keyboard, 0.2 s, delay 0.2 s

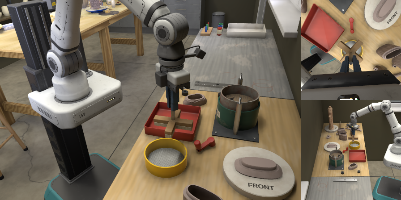R 44 383 611, 1 100 0, 45 0 -89, 11. Base. Camera 594, -3 51 86, 100 6 0

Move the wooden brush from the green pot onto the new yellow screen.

> a4 f25 s3 x4
